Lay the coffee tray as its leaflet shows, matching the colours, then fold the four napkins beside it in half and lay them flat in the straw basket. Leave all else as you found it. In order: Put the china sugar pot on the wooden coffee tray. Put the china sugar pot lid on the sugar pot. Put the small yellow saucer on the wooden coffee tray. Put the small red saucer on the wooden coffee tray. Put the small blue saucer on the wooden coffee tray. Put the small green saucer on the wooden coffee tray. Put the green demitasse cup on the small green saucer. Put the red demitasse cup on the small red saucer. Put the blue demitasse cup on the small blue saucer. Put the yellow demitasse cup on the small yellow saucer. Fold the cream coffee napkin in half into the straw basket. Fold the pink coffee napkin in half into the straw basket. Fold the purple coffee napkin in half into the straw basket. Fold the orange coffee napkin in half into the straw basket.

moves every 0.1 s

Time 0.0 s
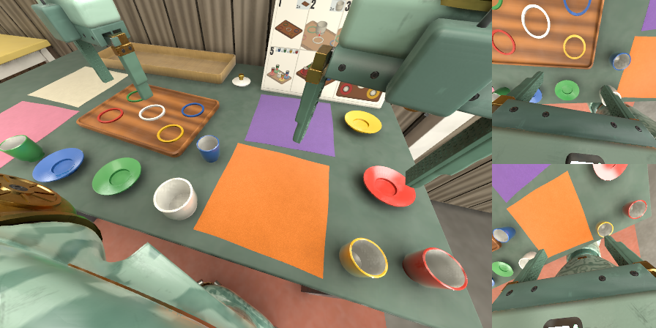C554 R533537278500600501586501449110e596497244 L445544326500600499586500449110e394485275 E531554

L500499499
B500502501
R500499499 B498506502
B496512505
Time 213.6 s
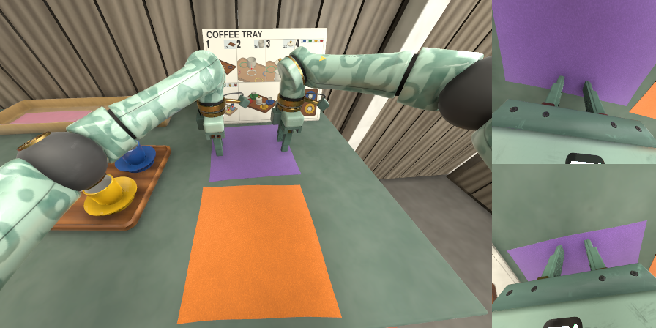C546 R533586353500600501511501401038e583523301 L482588347500600500512500401035e437546292 E494546

R500502499499500500495 L500501500500500500497
hold
hold
hold
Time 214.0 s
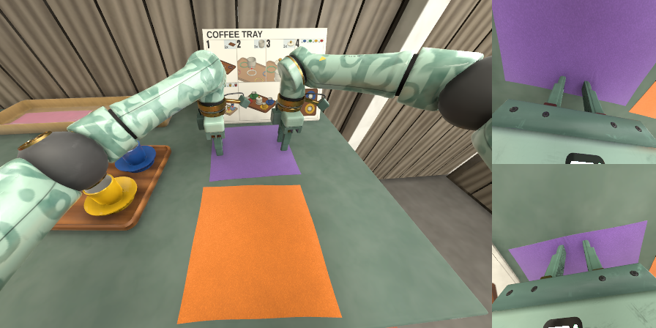C546 R533586353500600501511501401033e583523301 L482588347500600500512500401033e437546292 E494546

R500502499499500500495 L500501500500500500495
hold
R500502498499500500497
hold
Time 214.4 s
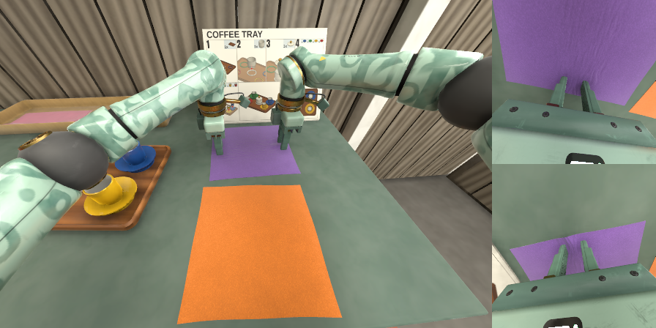C546 R533586353500600501511501401026e583523301 L482588347499600500512500401028e437546292 E494546

R500502499499500500495 L500501500501500500495
hold
R500502499 L499501500500500500497
hold
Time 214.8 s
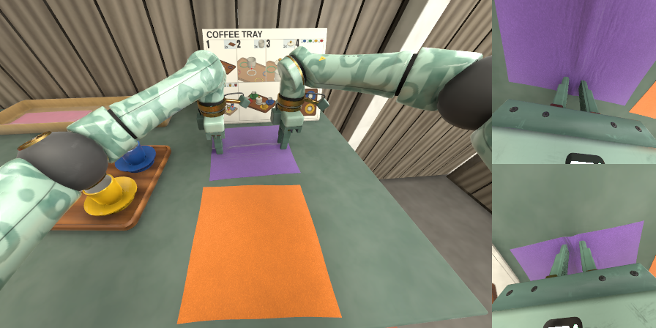C546 R533586353500600500511500401022e583523301 L482588347500600500512500401021e437546292 E494546

R500502499500500500495 L500501500500500500495
hold
R500502499500500500497
hold
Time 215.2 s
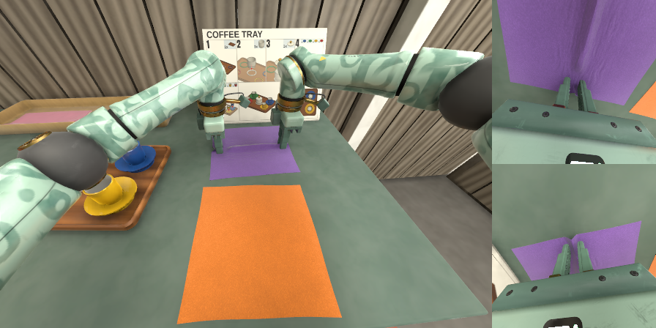C546 R533586353500600500511500401015e583523301 L482588347500600500512500401016e437546292 E494546

R500502500499500500496 L500501500500500500495
hold
R501502500500500500497 L499501500500500500497
hold
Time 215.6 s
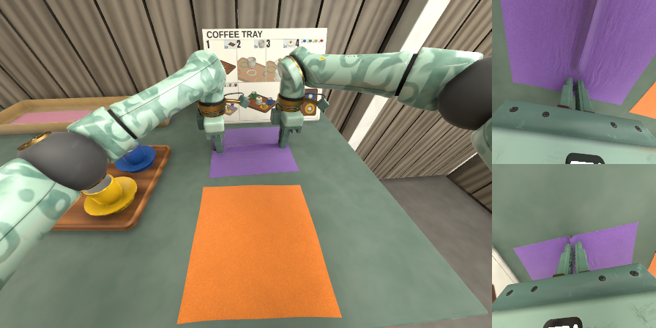C546 R533586353500600500511500401007e583523301 L482588347500600500512500401008e437546292 E494546

R501502500500500500503
L499501500500500500503
R501502501500500500497 L500501500500500500497
L500501500500500500497
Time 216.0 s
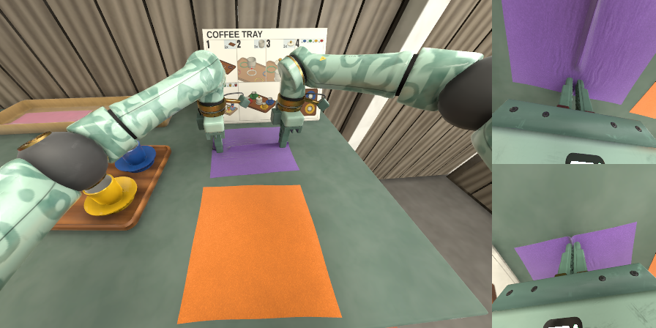C546 R533586353499600500511500401003e583524301 L482588347500600500512500401008e437546292 E494546

R500502500500500499497
L499501500500500501497
R500502500500500500500
R501502500500500500505 L499501500500500500500
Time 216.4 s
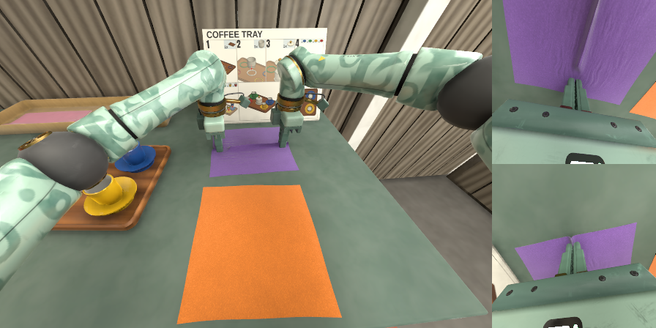C546 R533586353500600500511500401002e583523301 L482588347499600501512501401002e437546292 E494546

hold
hold
L499501500500500500505
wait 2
R500491500 L499491499500500501500
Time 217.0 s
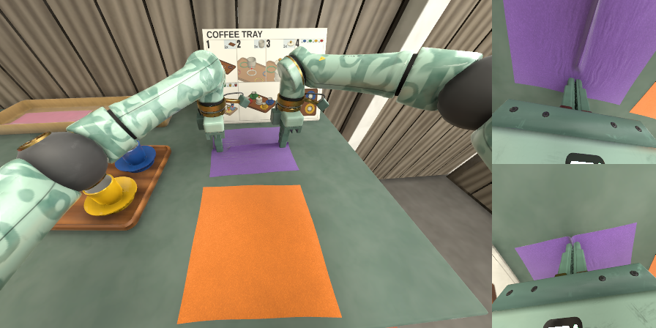C546 R533585353500600500512500401002e583523301 L482587347500600500512500401002e437546292 E494546

R500480500 L500480499
R500468499 L500468499
R501461499 L500462499
R501458500 L500458499
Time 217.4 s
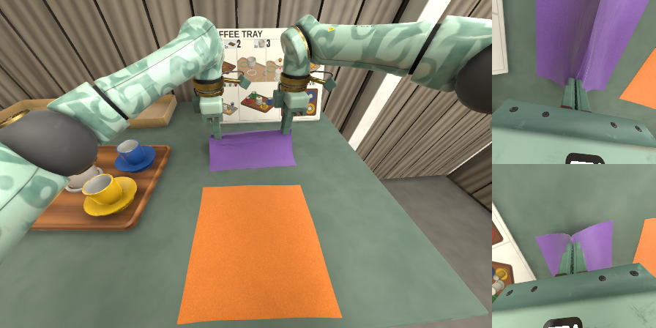C546 R533573353500600500512500401002e582517299 L482575347500600501512501401002e438538292 E494546

R499457501 L499456500
R495458504502501500500 L495458504501500501500
R490461508504500500500 L491462508503501501500
R485470514508500501500 L486470514508501501500
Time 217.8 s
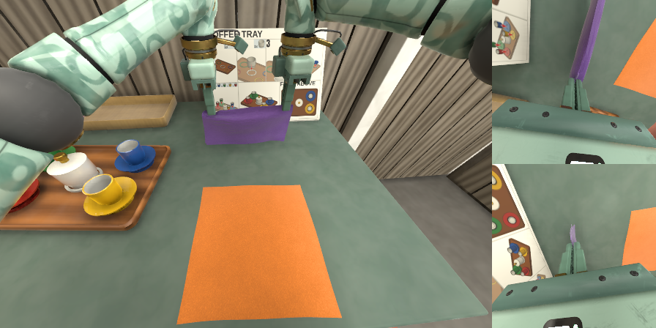C546 R530553356499600504511504401002e576508297 L480555350499600504511504401002e442525291 E494546

R482478518513501501500 L482478518513501502500
R481483519514501501500 L480484520514500502500
R480487518513500502500 L480486520513500501500
R482489517512500502500 L482488517511501501500
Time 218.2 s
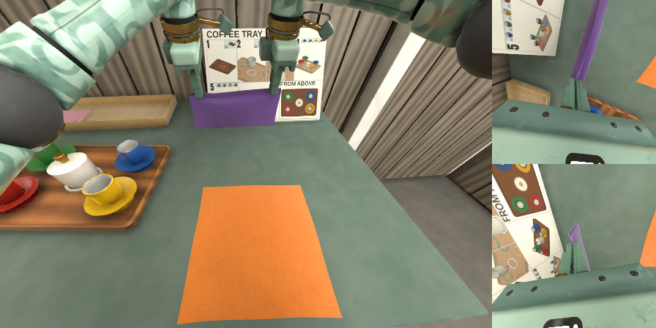C546 R522546364497597523510523403002e570506297 L471548359497597523510523403002e437524291 E494546

R485491515510501501500 L485490515510501501500
R488492511508501501500 L488492512508500501500
R491494508507500501500 L490493509506500501500
R495496505 L495496504504500501500
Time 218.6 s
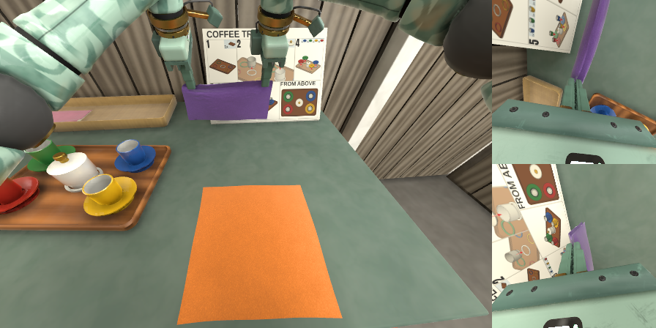C546 R517544368496594533509533406002e566505297 L466545363496594533509533406002e433524290 E494546

hold
R500500499
L500499499
hold
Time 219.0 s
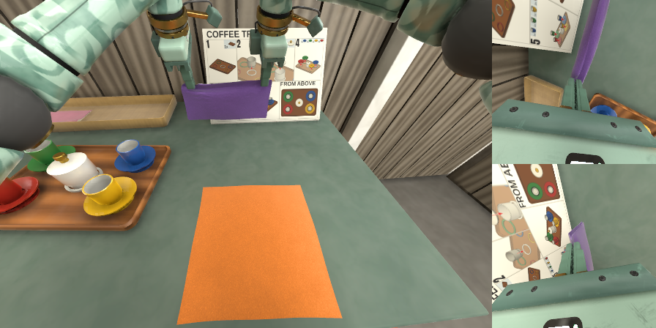C546 R517543369496594534509534406002e566506297 L466545364496594534509534406002e432524290 E494546

hold
hold
B500505500
B500515500
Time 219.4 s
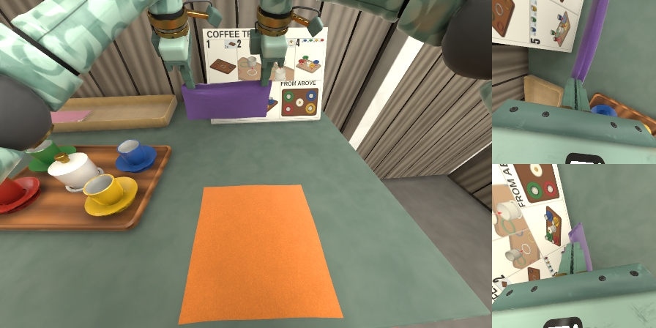C546 R516543369496594534509534406002e566506297 L466545363495594534508534406002e433524290 E494546

B501525500
B501533500
B500541500
B501549500
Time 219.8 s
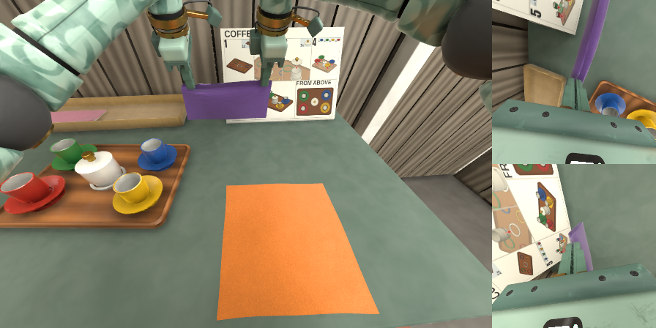C546 R516543369496594534509534406002e568506297 L466545363496594534508534406002e435524290 E494546

B501556500
B501561500
B501564500
B501566500
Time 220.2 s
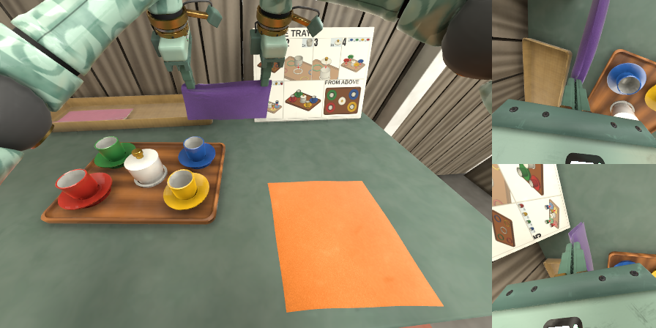C546 R517543369496594534509534406002e566506297 L466545363496594534508534406002e432524290 E494546

B501567500
B501566500
B501564500
B502560500
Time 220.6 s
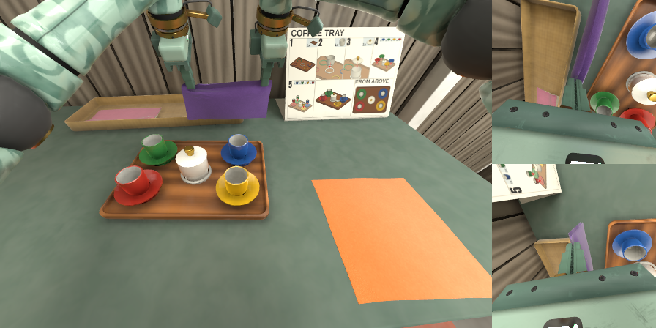C546 R517543369496594534509534406002e569506297 L466545364496594534508534406002e436524290 E494546

B501554500
B501548500
B501541500
B501532500
